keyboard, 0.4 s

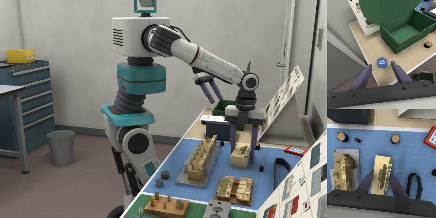R 275 458 1089, 0 100 0, 92 0 -40, 55. L 285 425 1753, 46 79 -41, -67 0 -75, 71. Base. Camera 483, 0 26 97, 100 0 0

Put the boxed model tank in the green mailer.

R> d1 r10 w3 x6
